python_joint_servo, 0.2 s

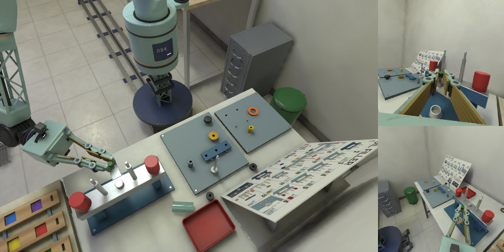R joints 56 64 90 85 93 -154, 760 -491 151, 77 64 1, 64 -77 0, 14. Torso joints 153. Base. Camera 1126 -412 764, -48 28 -83, 51 86 0
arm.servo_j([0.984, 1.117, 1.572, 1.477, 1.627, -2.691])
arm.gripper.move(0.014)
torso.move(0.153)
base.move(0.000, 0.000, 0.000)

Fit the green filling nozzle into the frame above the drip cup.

arm.gripper.move(0.026)
